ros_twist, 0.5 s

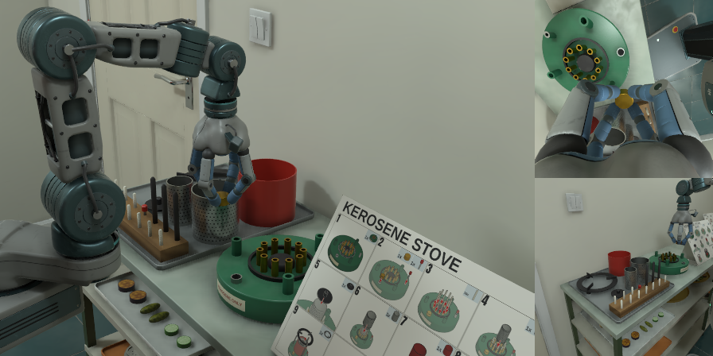R 398 -215 213, 0 0 -100, -25 97 0, 26, tips 0 -22 157, 23 0 157, 0 23 157, -23 0 157. Camera -439 -1031 752, 70 59 -40, 65 -76 2

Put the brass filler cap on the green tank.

twist: {linear: {x: -0.043, y: -0.108, z: -0.151}, angular: {x: 0.01, y: 0.00, z: -0.03}}
gripper: {position: 0.011}
thumb: {thumb_x: 0.000, thumb_y: 0.000, thumb_z: 0.000}
index: {index_x: 0.000, index_y: 0.000, index_z: 0.000}
middle: {middle_x: 0.000, middle_y: 0.000, middle_z: 0.000}
ring: {ring_x: 0.000, ring_y: 0.000, ring_z: 0.000}
